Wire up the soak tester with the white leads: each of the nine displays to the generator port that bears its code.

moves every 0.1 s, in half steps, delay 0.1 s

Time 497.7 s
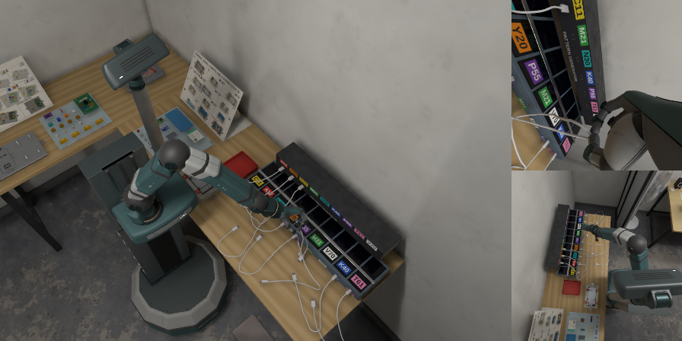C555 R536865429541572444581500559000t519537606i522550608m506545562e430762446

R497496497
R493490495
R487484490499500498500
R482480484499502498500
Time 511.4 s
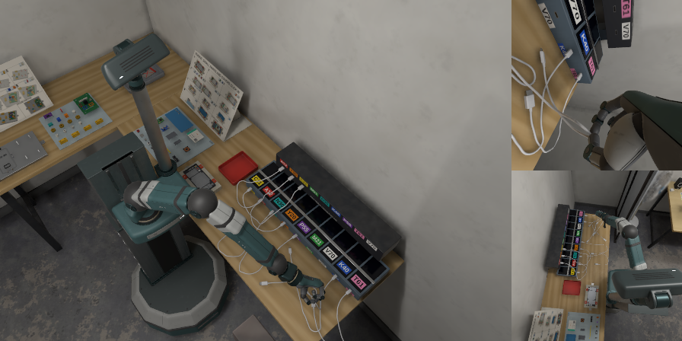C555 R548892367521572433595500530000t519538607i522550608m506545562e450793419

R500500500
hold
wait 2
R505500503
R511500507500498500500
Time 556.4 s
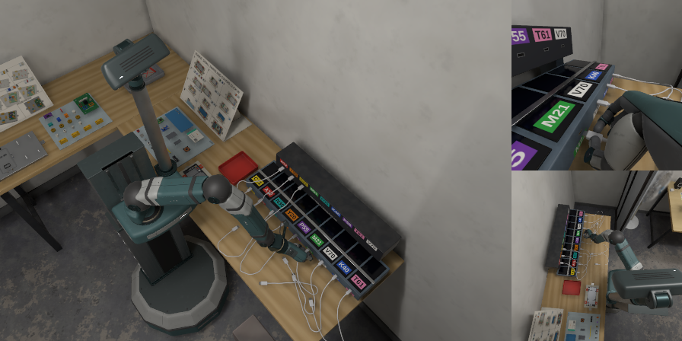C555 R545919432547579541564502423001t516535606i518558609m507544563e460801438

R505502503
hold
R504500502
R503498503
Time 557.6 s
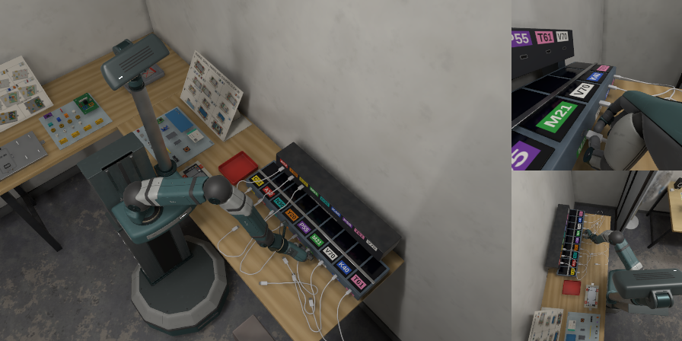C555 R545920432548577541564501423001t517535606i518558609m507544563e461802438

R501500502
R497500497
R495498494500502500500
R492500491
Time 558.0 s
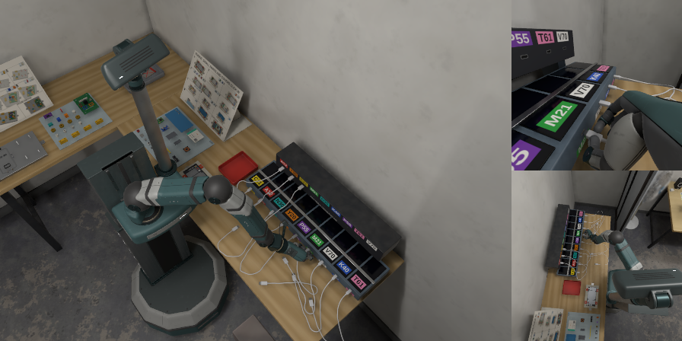C555 R545920432548577541564500423001t518535606i518558609m507544563e461802438

R492500494
R495500497
hold
hold
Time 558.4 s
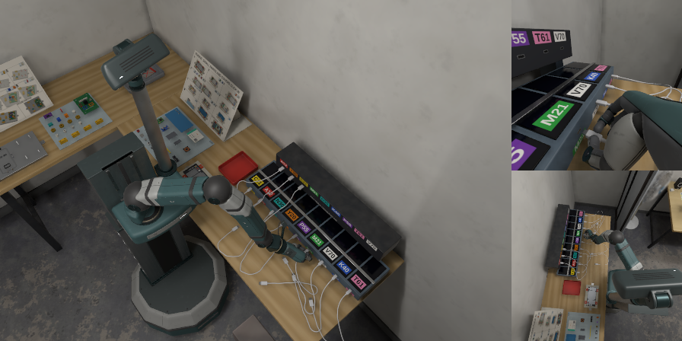C555 R544920431549577540564500423001t518535606i518558609m507544563e460801437

hold
hold
R501496502498498501500
R501494504497496503500
R502492506495496504500
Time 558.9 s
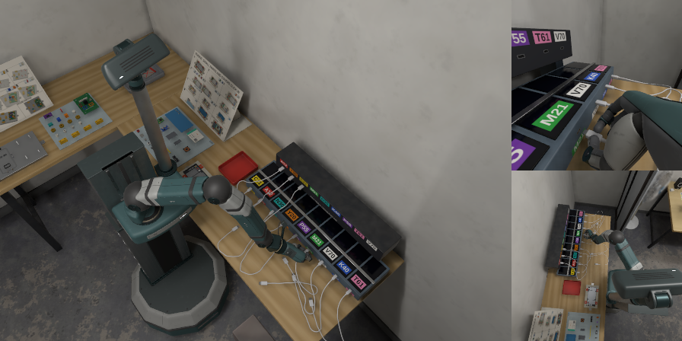C555 R544919431548578540564500423001t518535606i518558609m507544563e460801437

R502494506497496503500
R502496506498496501500
R504498505
R504500502
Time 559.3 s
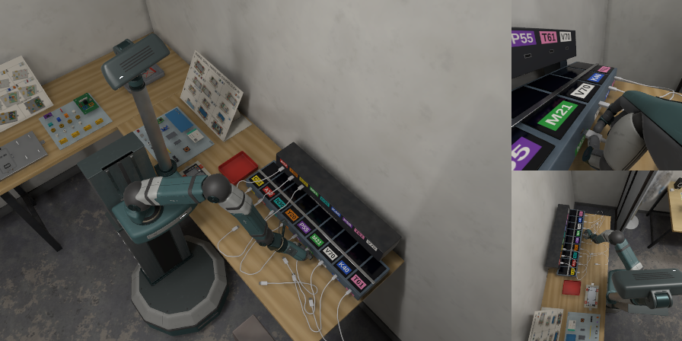C555 R544918433546580540566500425001t518535607i518558609m507544563e460800438

R503502500
R500498500
R500496503
hold
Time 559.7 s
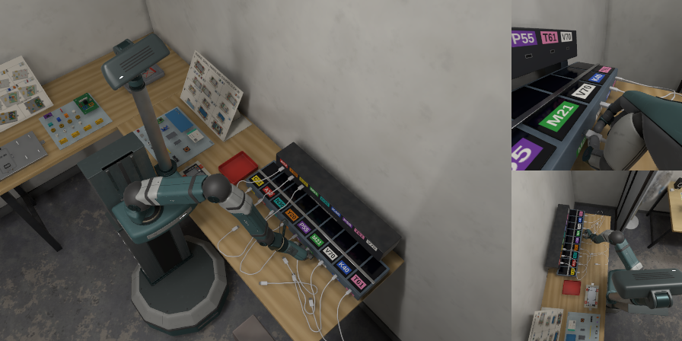C555 R545918433546580540566500425001t518535606i518558609m507544563e460800438

R503500503
hold
hold
hold
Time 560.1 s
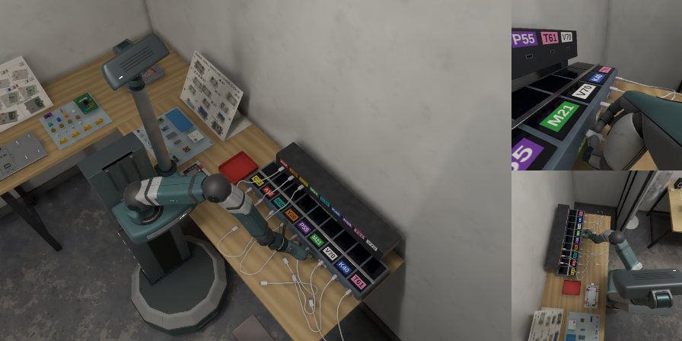C555 R545918433546579540566500425001t518535606i518558609m507544563e460800438

R502500499
R499500498
R496500495
R491500492500502500500
R491500492
R492498494
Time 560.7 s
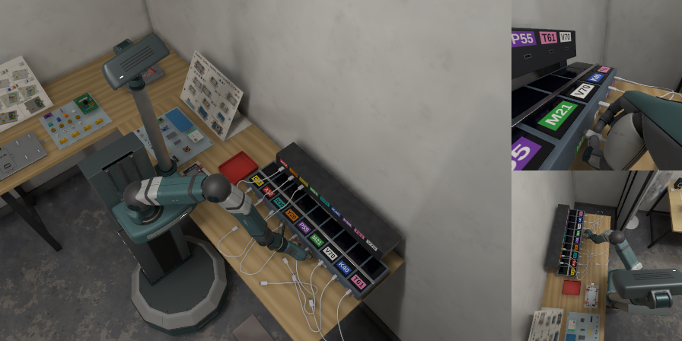C555 R544918432546579540566500425001t518535607i518558609m507544563e460800438

hold
R499500498
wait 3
R503502500
R505504503
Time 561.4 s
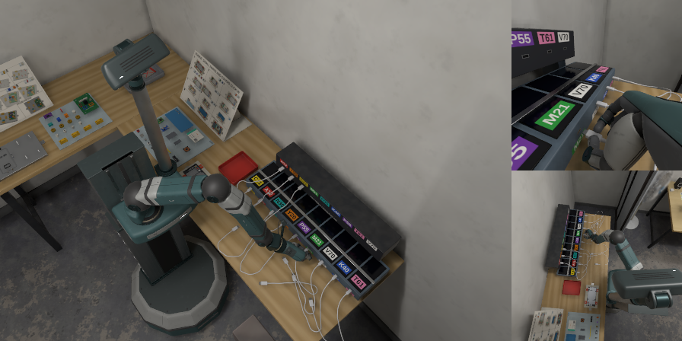C555 R543918432546580540566500424001t518535607i518558609m507544563e460799438

R507504505
R508504504500498500500
R507502502
R505500503
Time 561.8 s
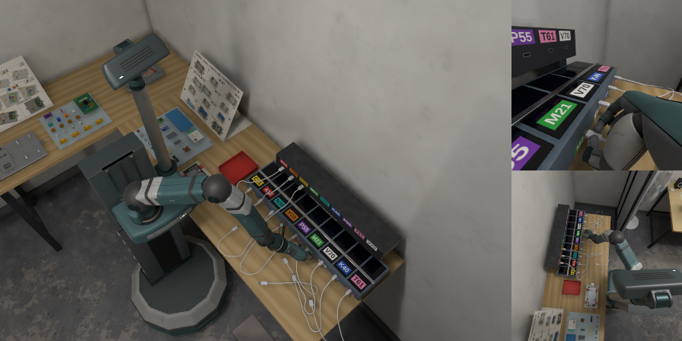C555 R544919432546580540566500425001t518535607i518558609m507544563e460801438

R504500502
R503502500
R501500502
R500496503
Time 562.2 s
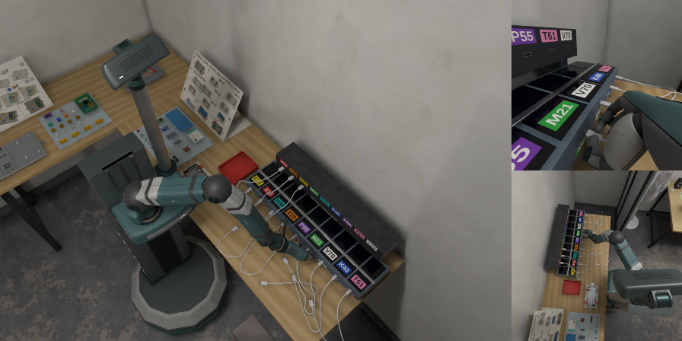C555 R545919433546580540566500425001t519535607i518557609m507544563e460801438

R503498503
hold
R504500502
hold
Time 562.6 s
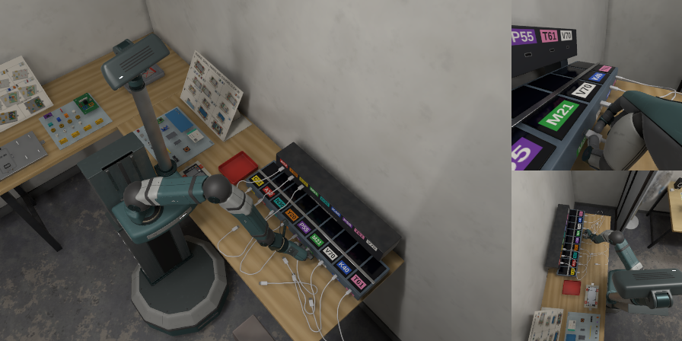C555 R545919433545580540566500425001t519535607i518557609m507544563e460801438

hold
R505498503503502503500
R507498505505504503500
R508498506505504503500
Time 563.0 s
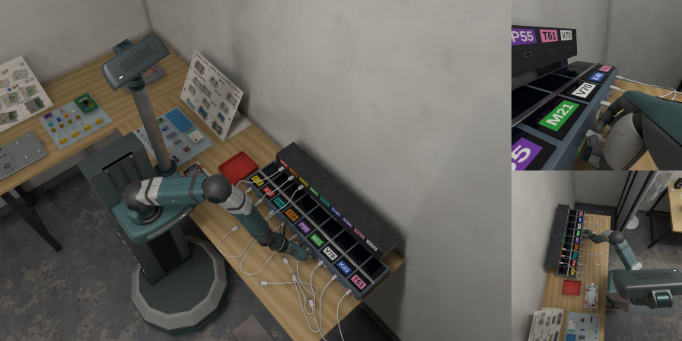C555 R545919433545580541566501425001t519535607i518557609m507544563e460801438

R509498505505502503500
hold
hold
hold
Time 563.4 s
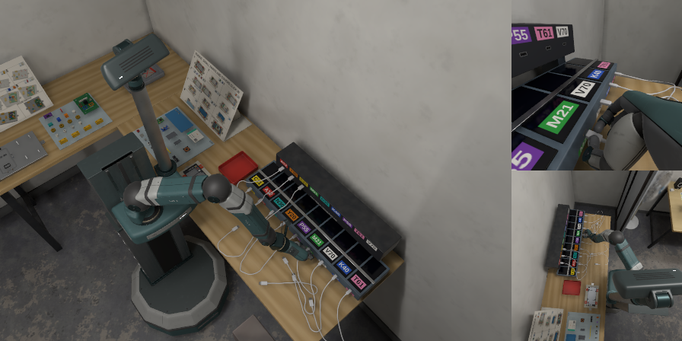C555 R545919433544579542564505423001t518535607i518558609m507544563e460801438

R501500502500500500500
hold
hold
hold
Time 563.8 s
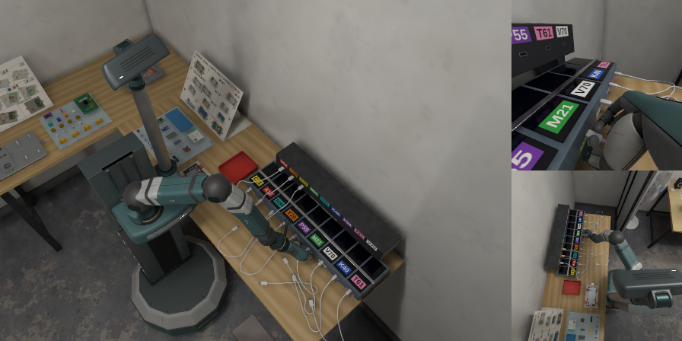C555 R545919433544579542564506423001t519535607i518557609m507544563e460800438

R500500500
hold
hold
hold
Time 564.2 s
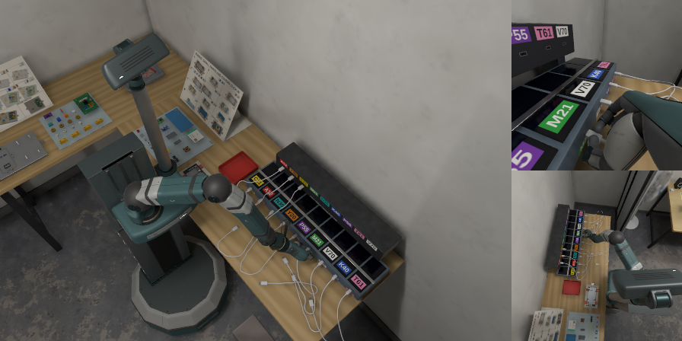C555 R545919433544579542564505423001t519535607i518557609m507544563e460800438

hold
Rt501510495i502489494
Rt499500500i500499500
Rt500498500i500502500
Rt500495500i499505500
Rt500493500i499509499m500499503
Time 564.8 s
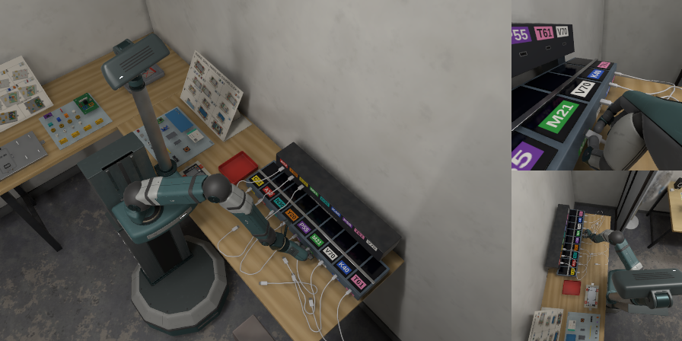C555 R545919433544579542564505423002t518534607i518558609m507544563e460800438

Rt499496500i499507499m500500506
Ri500503499m500498507
Rm500500506
Rm500500505
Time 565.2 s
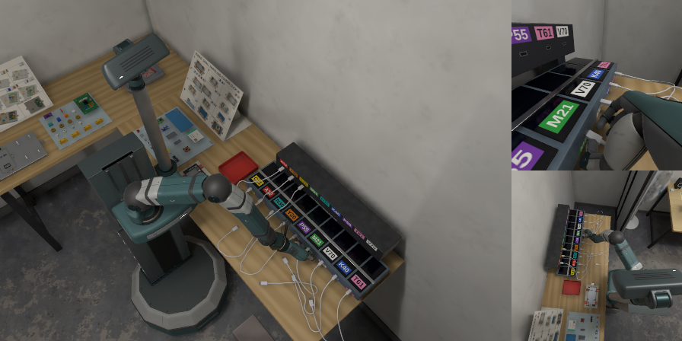C555 R545919433544579542564505423011t518529607i517566608m507544568e460800438

Rm500501504
R497504497
R491508492500502500500
R487508487
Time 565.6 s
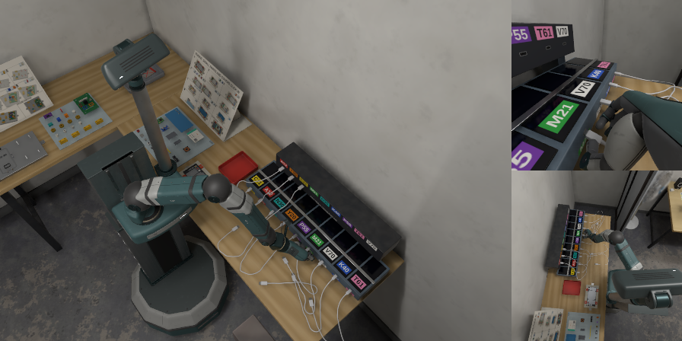C555 R545920433544579542564505423011t518529607i518565608m507544574e460801438

R488506489
R491506492500502500500
hold
hold
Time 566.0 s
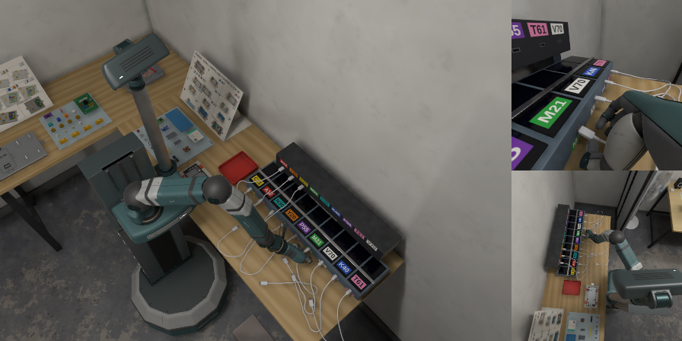C555 R543921431545579541563505422011t518529607i518565608m507544574e460801437

hold
Rt500501500i500498500
R498500501t500505500i500495500
R496500501i500495500
Ri501495500
